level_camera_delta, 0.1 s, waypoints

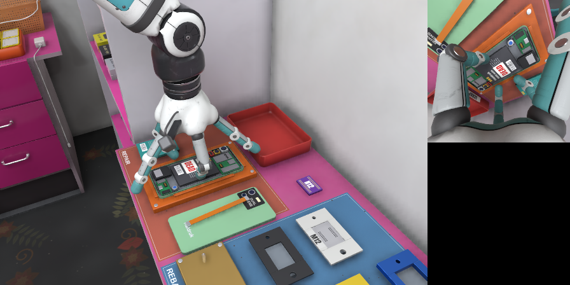R -70 452 525, 0 100 1, -40 -1 92, 63, tips 0 -39 142, 112 -37 129, 23 32 141, -23 32 142, -111 -36 131. Base. Camera 491, -4 62 79, 100 7 0

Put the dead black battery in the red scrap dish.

R501507500500500500499t500500500i500500500m500500500r500500500l498499498 B500500500
